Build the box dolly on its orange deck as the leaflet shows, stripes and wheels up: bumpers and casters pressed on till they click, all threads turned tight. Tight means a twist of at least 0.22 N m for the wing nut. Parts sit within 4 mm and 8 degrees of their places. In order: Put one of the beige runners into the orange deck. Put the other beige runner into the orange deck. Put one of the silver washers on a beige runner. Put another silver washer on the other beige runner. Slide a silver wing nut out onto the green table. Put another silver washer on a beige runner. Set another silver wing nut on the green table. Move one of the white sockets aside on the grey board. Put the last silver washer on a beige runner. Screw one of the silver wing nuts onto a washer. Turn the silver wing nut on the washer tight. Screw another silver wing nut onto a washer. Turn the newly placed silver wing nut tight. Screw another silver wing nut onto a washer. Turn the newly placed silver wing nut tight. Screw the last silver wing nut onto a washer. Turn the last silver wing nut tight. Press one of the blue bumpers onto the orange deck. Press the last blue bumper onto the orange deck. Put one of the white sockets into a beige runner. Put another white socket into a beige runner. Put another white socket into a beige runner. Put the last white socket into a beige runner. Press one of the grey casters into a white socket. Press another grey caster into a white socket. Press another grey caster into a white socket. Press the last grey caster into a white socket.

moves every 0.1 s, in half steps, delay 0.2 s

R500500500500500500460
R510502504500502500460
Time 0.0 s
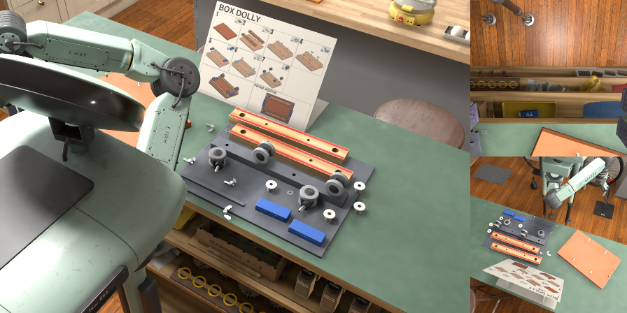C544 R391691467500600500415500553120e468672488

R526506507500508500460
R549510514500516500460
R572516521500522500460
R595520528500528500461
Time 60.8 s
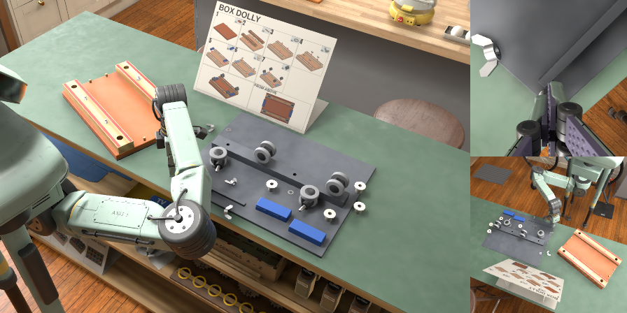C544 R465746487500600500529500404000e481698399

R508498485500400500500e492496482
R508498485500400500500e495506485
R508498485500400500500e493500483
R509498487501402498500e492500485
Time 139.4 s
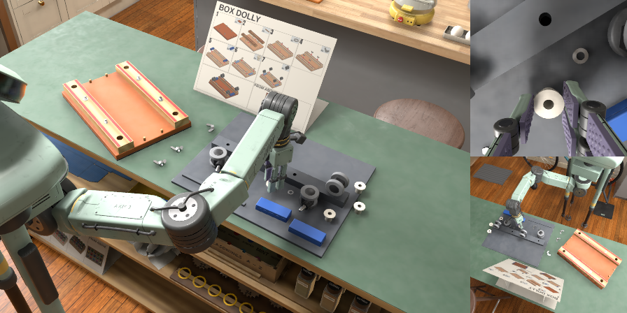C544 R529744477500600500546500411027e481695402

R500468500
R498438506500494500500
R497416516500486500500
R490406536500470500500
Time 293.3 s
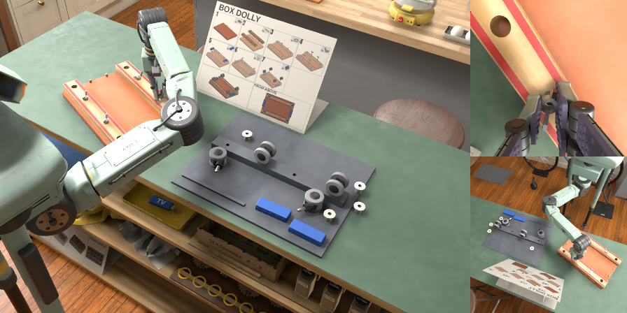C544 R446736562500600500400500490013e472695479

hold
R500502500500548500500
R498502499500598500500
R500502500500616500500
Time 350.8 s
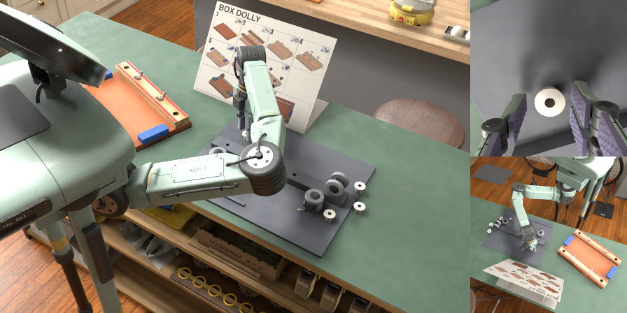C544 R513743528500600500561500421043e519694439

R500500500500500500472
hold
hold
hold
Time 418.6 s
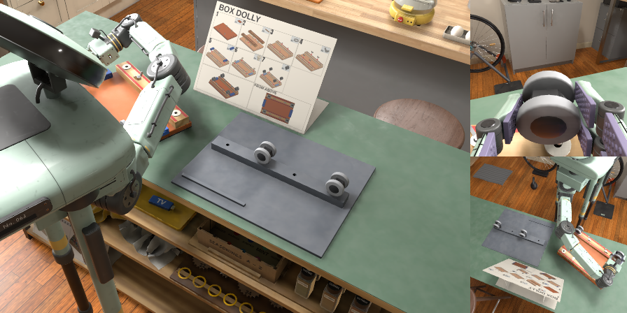C544 R376729577425535444439498580049e458697529

R500508500
hold
hold
hold
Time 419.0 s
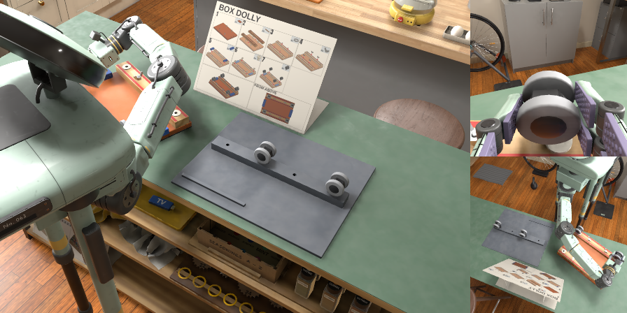C544 R376731576425535444439498580049e458698529

hold
R500508500
R500516500e496500502
R500522500
R500524500
R500524500
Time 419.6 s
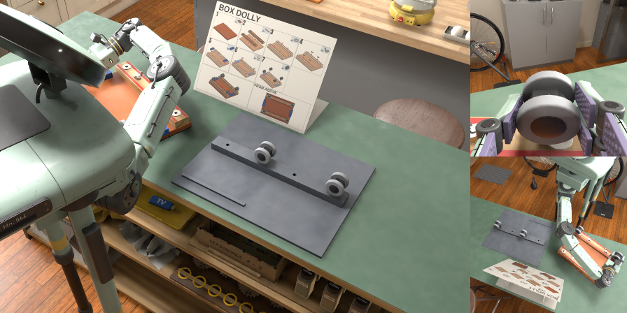C544 R376733577425535444439498580049e458699529

R499524502
R499518502
R500508503
R500500503
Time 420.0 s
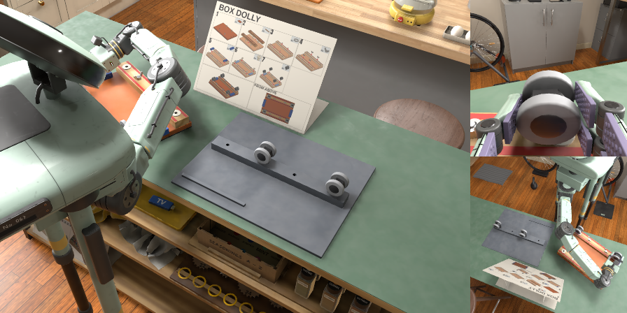C544 R376735576424533444439497579049e458700529

R499494502
R499492502
hold
hold
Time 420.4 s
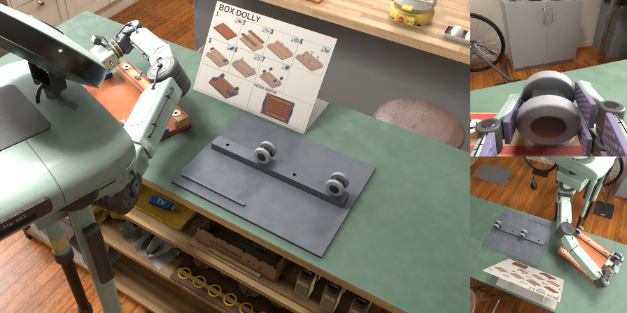C544 R376735576425535443439499580049e458700529

R499496502
R499500502503500503511
hold
hold
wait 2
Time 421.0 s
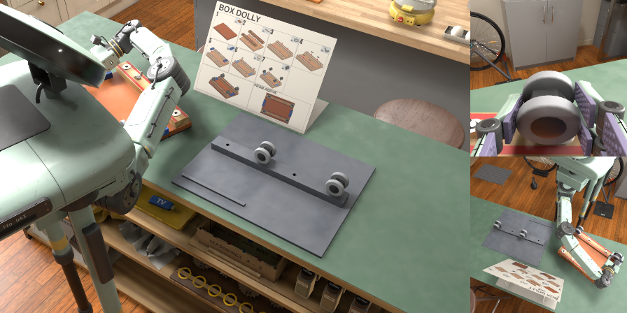C544 R376735576425535444439499580049e458699529

R500502500
hold
hold
hold
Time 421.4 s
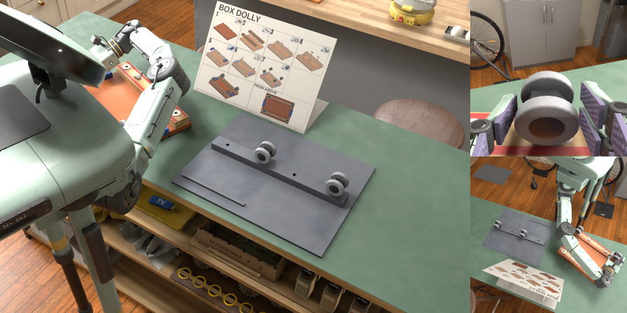C544 R376735577425535444439497579060e458700529

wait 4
R509494505
R518486513
R531476522500500497500
R539468529504500493500
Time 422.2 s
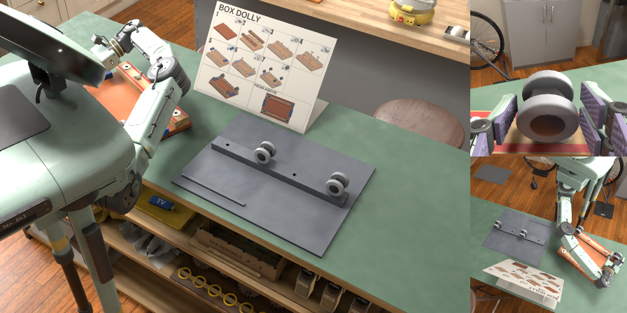C544 R377734577425535444439497580060e458700529

R531466525513500482500
R517470515524498470500e478432486
R506468505537498452500e483408477
R505464504546500439500e489404467
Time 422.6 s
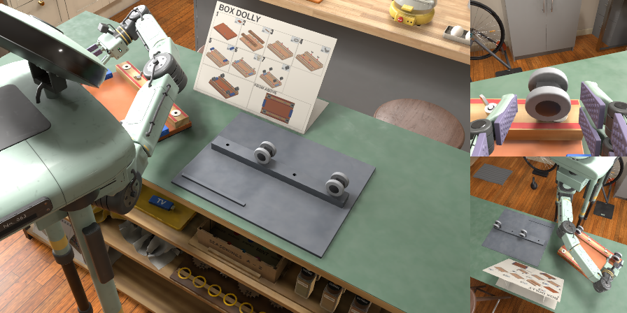C544 R384727583428545447439498579060e456697529

R506464502548500439500e492418466
R505468504543500445500e488434471
R503476503533500460500e489458482
R500484503520500475500e492480491
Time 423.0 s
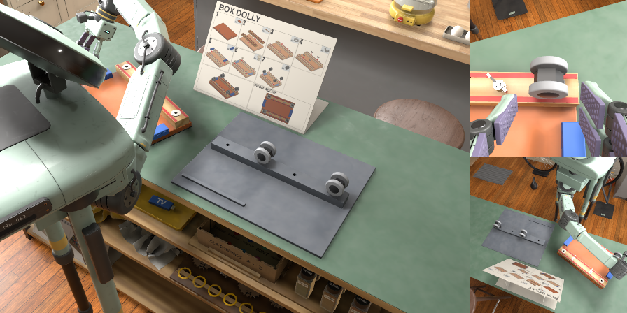C544 R385720583457584467438498579060e453678524

R502494501508500488500e495494496
R500498500
R500500500500500500500
R500500500
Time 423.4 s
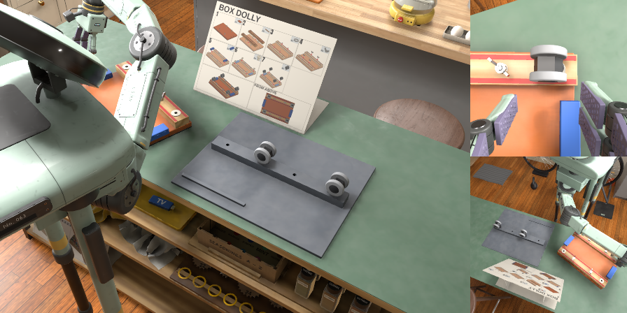C544 R386717584471593479438499579060e451672521

R503502497
R514502491500504500500e527502494
R531502482501508498500e550504488
R556502469503514497500e581508478
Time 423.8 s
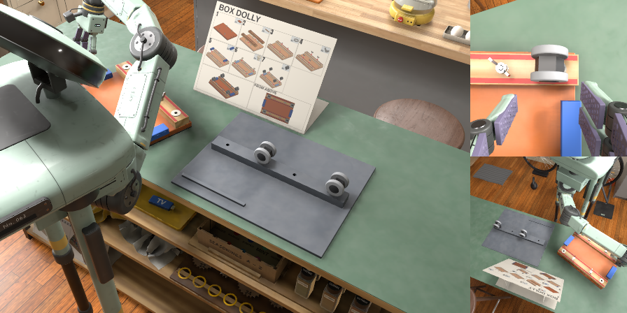C544 R386717583472593479438499579060e451672521

R575502457501518496500e603518468
R589502447502522494500e614532459
R601504440502526494500e622550452
R607502439502526494500e612540439
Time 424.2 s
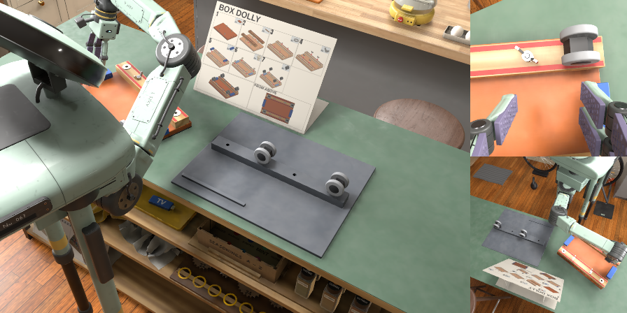C544 R399718575472595484448499585060e467674516

R609502439501526493500e598514421
R606504436499526492500e585506415
R608504435499526492500e581520414
R608506438499526492500e569520412
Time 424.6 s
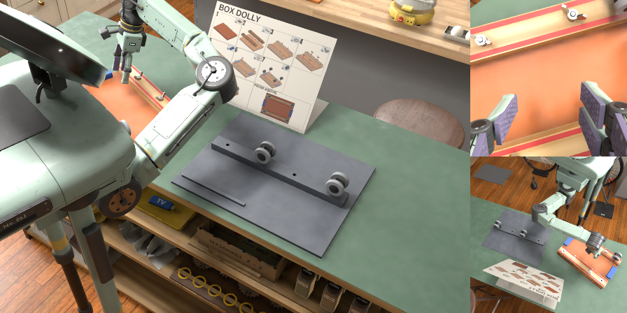C544 R422719562474596492466498594060e492681502

R608506438499526492500
R606504436499526492500
R606504436498526493500
R608504438497526492500
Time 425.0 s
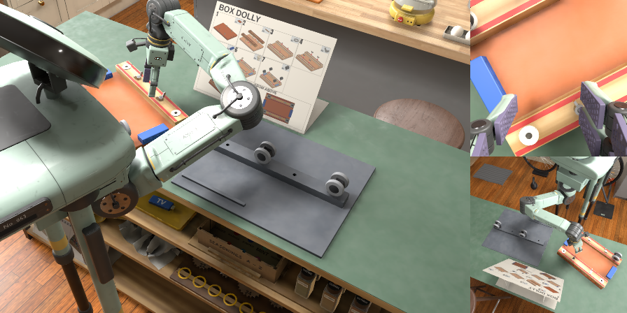C544 R445720548479598499485498599060e507684481

R608504438497528492500
R609504436497528492500
R606504436497526492500e506488393
R608506438497526492500e498486397
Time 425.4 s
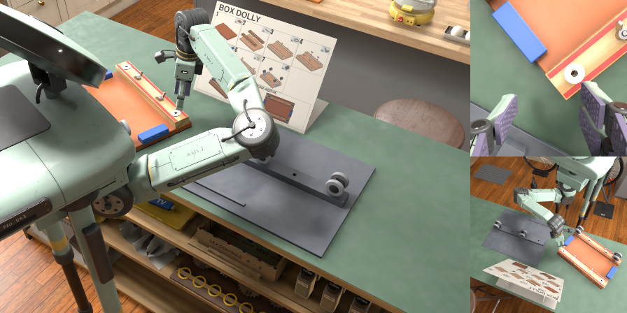C544 R468720534484599502506499600060e515685458

R606504436497526492500
R606504436497526492500
R609504436495526490500
R608504438495526490500
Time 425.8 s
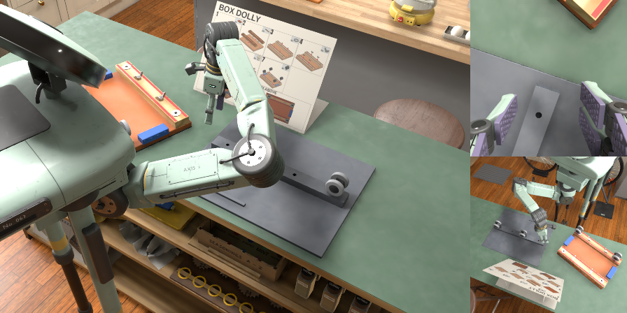C544 R491721520490599503525499597060e516685436

R605504438497526492500
R595504443495524493500
R581504454495520493500
R562504466497516495500
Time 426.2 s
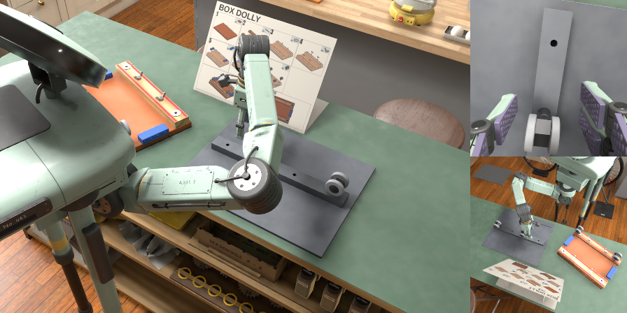C544 R514722506496600502544500590060e514687420

R541502475498510496500
R522500487
R505500497498502499500
hold
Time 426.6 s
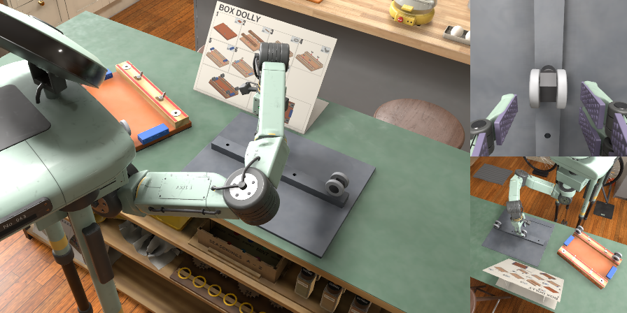C544 R525723499499600501553500585060e512688414

hold
R499518502
R497536503
R499550502
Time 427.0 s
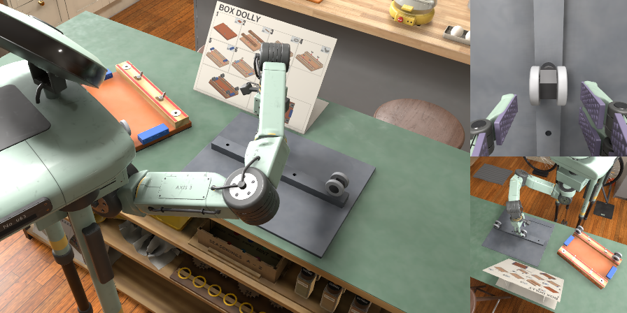C544 R526723499500600500553500585060e512688414

R500554500
R500552500
R500538500
R500522500
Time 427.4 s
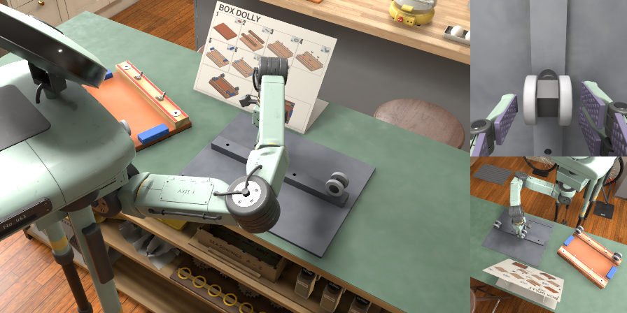C544 R525734499500600500553500585060e513693412

hold
hold
R500500500500500500468
R500500500
hold
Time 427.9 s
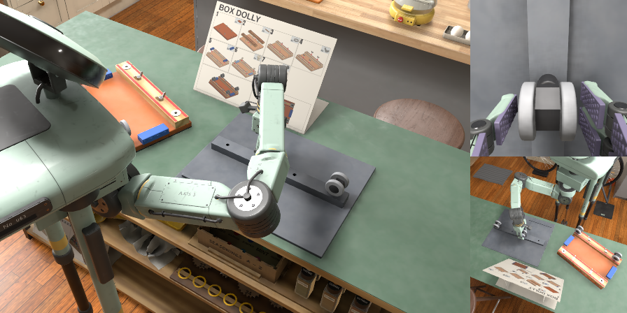C544 R525738499500600500553500585060e513696412

hold
hold
hold
hold
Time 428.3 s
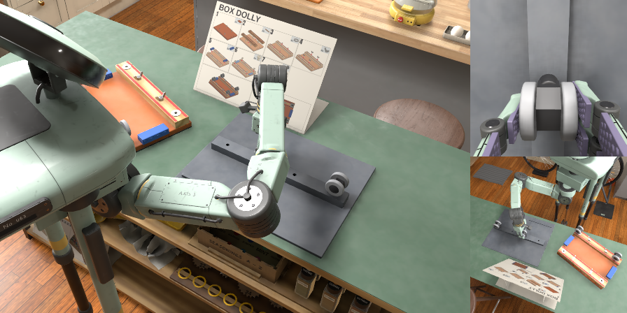C544 R525738499500600500553500585043e513696412

hold
hold
hold
R500484500
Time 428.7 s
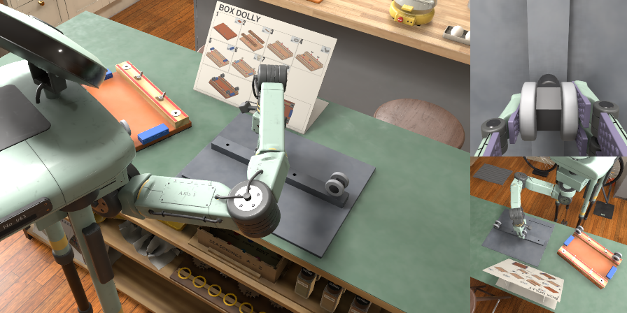C544 R525738499500600500553500585042e513696412

R500466500
R499444502
R496432505
R479442518500502500500
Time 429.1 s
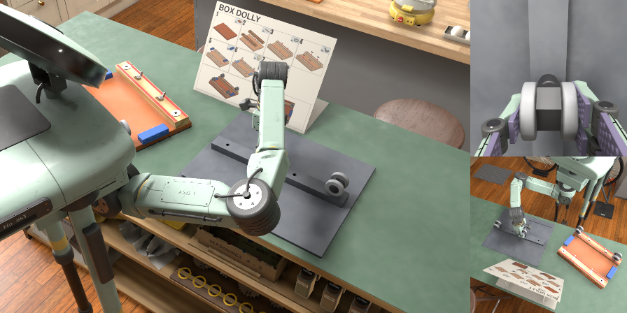C544 R525735499500600500553500585042e513694412

R460466537500504500500
R440484556498506499500
R424492572498508499500e504462565
R413496581498508499500e502462574
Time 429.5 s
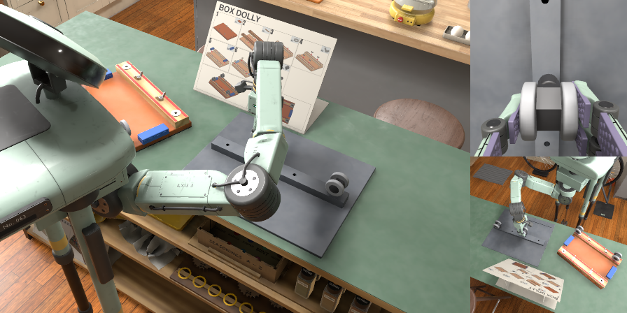C544 R522724502500600500554500584042e513687417

R409496582500508500500e501468584
R406496585501508498500e496468590
R408494587501508498500e499486601
R408494587500508500500e499502611
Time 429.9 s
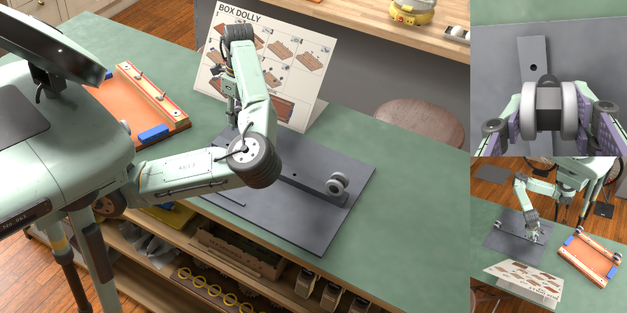C544 R503722520501600498559500580042e513679433

R408496587500508500500e486492610
R408496584501508498500e482504615
R406494585501508498500e475510616
R408496587500508500500
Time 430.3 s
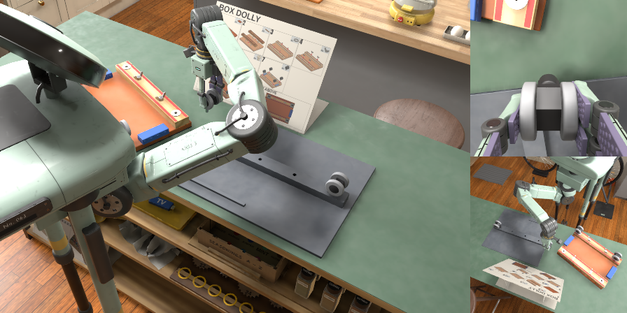C544 R483721539502600498564500577042e512676457

R409496585500508500500
R406496585501508498500
R406496585501508498500
R410496584501508498500
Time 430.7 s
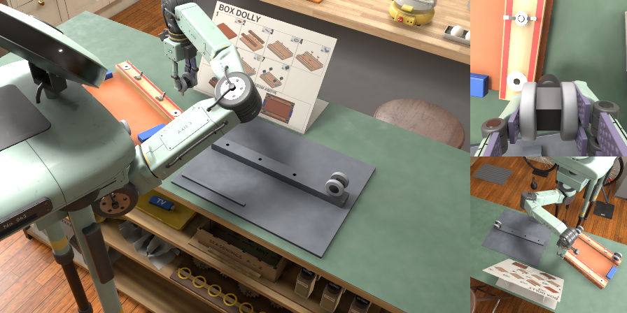C544 R463720558503600497569500572042e503676482

R410496584501508498500
R408496587501508498500
R409496585501508498500
R410496584501508498500
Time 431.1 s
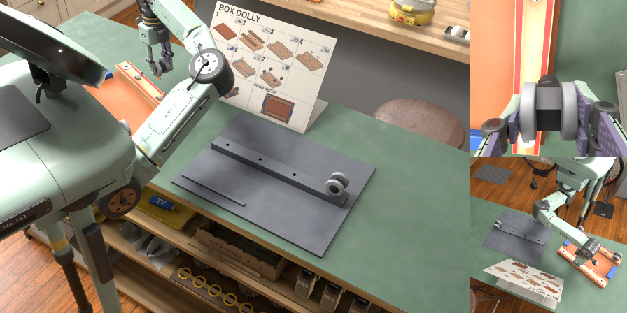C544 R443719576504600495573500568042e486675503

R409496585501508498500
R421498577501508498500
R433500567501506498500
R459510541503504500500
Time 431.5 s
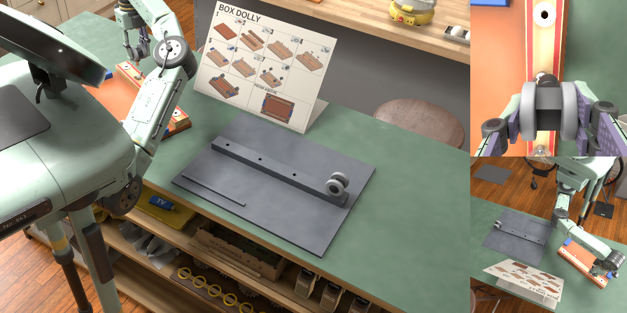C544 R423718595505600494577500563042e461678521

R482518521
R498514509
R500504503500500500500
hold
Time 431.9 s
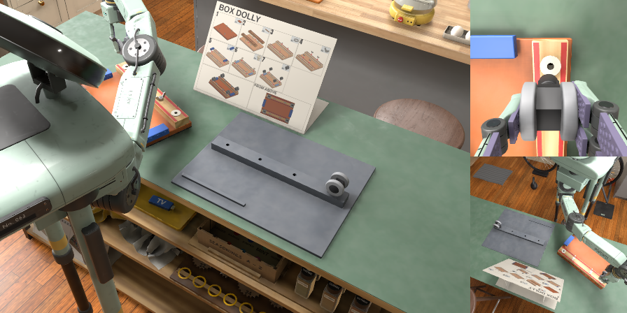C544 R413720605505600495580499560042e444682527

hold
R502500501
hold
hold
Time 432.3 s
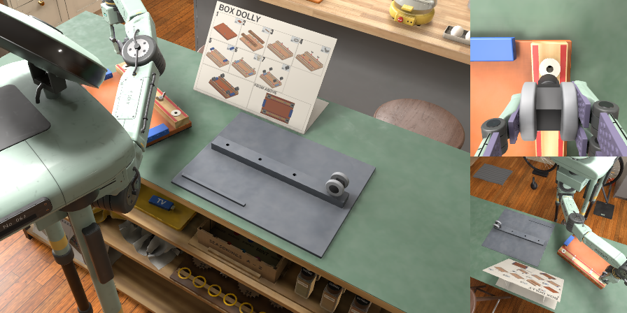C544 R413720605505600495580499560042e443683528

hold
R502512501
R502526501
R502532501
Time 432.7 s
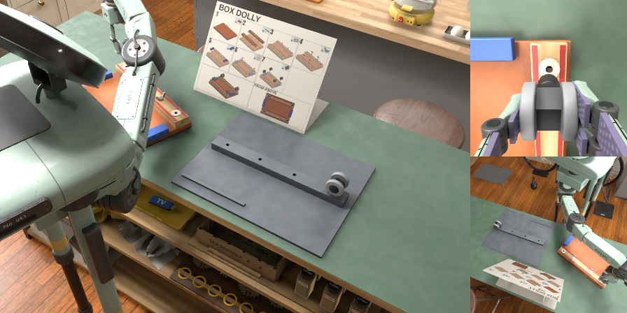C544 R413721605505600495580499560042e443683528

R500528500
R500520500
R502512501
R500508500
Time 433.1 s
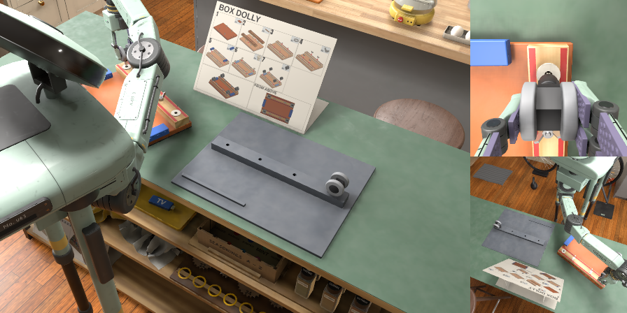C544 R413727605505600495580499560042e446685528

R500510500
hold
R500502500
hold
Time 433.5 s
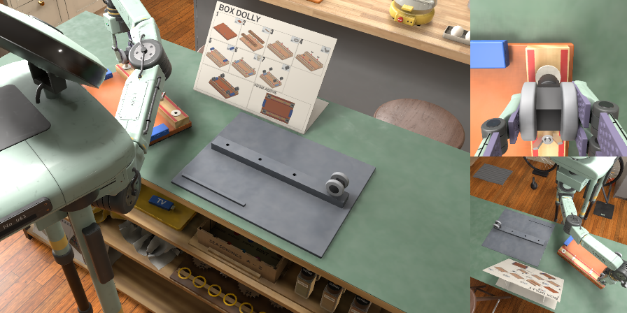C544 R413729605505600495580499560042e447686528

hold
R500508500
R500516500
R500522500
R500524500
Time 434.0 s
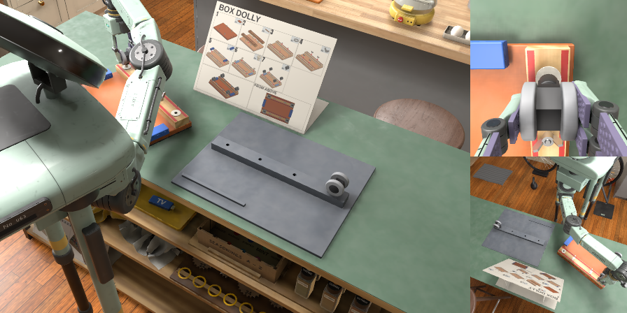C544 R413731605505600495580499560042e448686528

R500524500
R502522501
R502518501
R502510501
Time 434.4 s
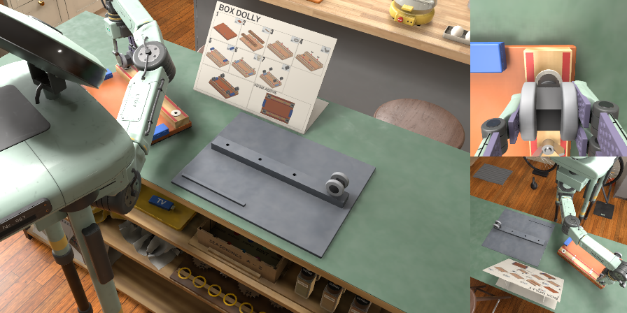C544 R413733605504600496580499560042e450687528

R500500503
R500494503
R500492503
hold
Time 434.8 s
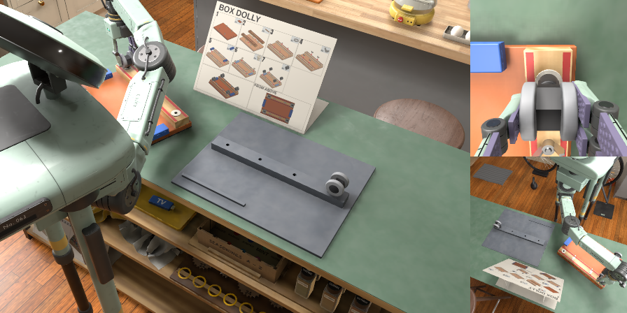C544 R413733605504600495580499560042e450687528

hold
R500496503
R500498503498500499511
R500500503
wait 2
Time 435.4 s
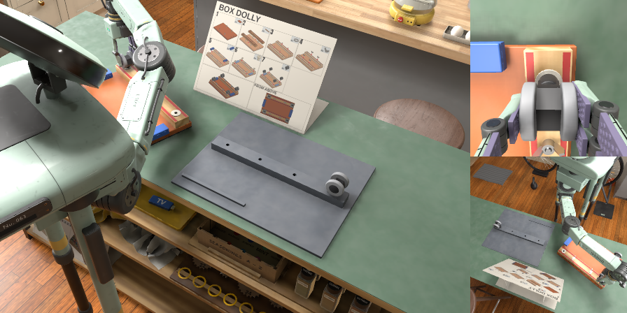C544 R413733605505600495580499560042e449687528

hold
hold
R501484498
R501464498500500500507
R505436494
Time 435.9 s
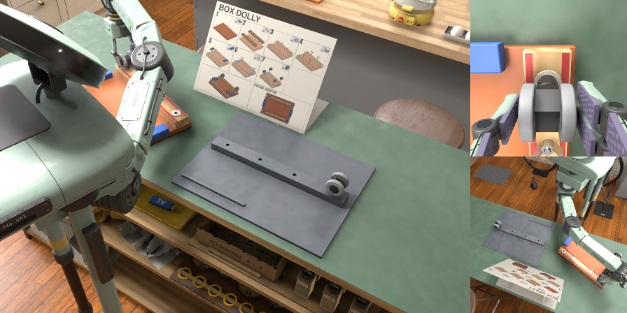C544 R413733606505600494580499560053e448688529

R515418486
R538422469502498501500
R562444451502496501500
R583470432500494500500
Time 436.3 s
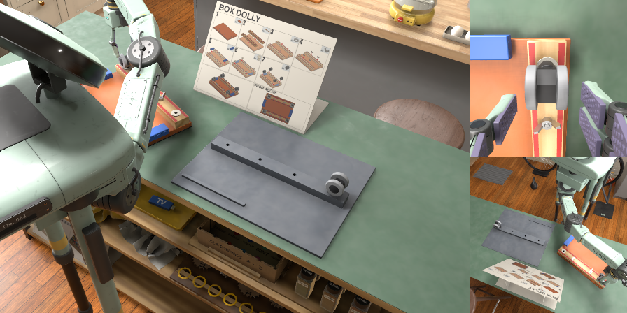C544 R415721604505600495580499560060e446682527

R593492422500494500500
R599504417499494502500
R601506416499494502500
R601506416499494502500
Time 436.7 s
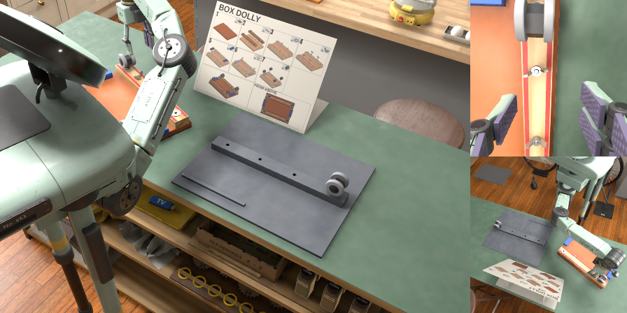C544 R431713591505600497577498563060e469675516

R598506416499494502500
R599508417499494502500
R599508417499494502500
R599508417499494502500
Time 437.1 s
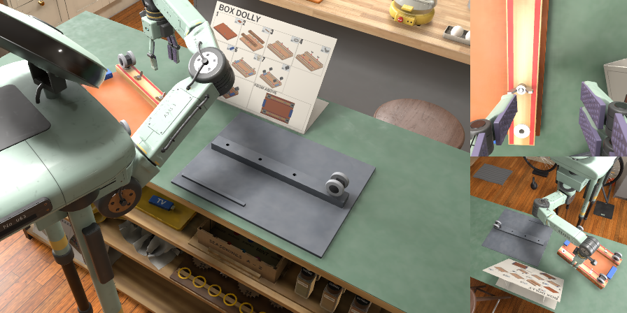C544 R452714572505600498574498567060e491673497

R601508416499492502500
R599508417499492502500
R599508417499494502500
R599508417499494502500
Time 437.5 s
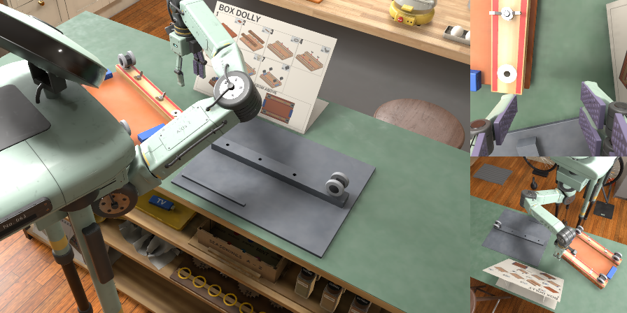C544 R473716554504600499571498571060e506675475

R601508416499494502500
R597508417499494502500
R599506417497494500500
R599506417498494499500
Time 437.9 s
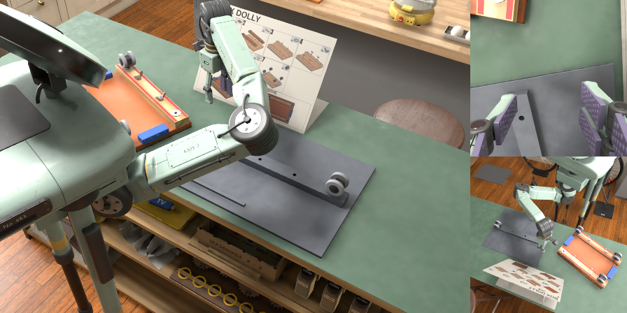C544 R494717536502600499567499574060e514681453

R598508419500494500500e496506411
R598508419500494500500e486492413
R599506417500494500500e487502424
R599506417500494500500e486506431
